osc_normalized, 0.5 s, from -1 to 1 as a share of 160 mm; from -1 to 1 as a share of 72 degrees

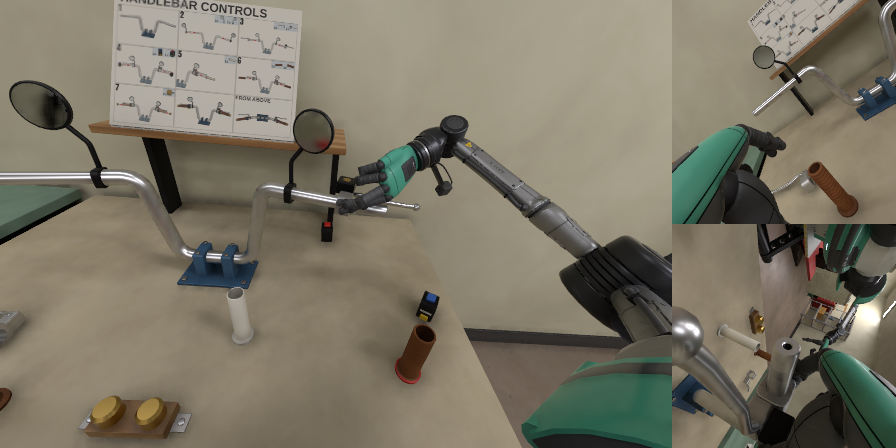R 540 -297 271, 65 63 -44, -74 66 -15, 74, tips 16 5 125, 23 97 127, 7 91 126, -10 43 56, -22 42 51. L 422 350 221, 44 -16 -88, -83 30 -47, 96, tips 15 10 124, 24 -103 125, 7 -103 125, -10 -40 66, -22 -39 60. Base. Head -29 23. Camera 166 -45 479, 72 -44 -53, -47 -88 9

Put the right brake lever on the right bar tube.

[0.262, 0.290, 0.005, 0.014, -0.013, 0.003, -0.22, -0.008, -0.010, -0.002, 0.000, 0.000, 0.000, 0.000, 0.000, 0.000, 0.000, 0.000, 0.000, 0.000, 0.000, 0.000, 0.000, 0.000, 0.000, 0.000, 0.000, 0.000, -1.00, 0.000, 0.000, 0.000, 0.000, 0.000, 0.000, 0.000, 0.000, 0.000, 0.000, 0.000, 0.000, 0.000, 0.000, 0.000, 0.000, 0.000, 0.000, 0.000, 0.000]
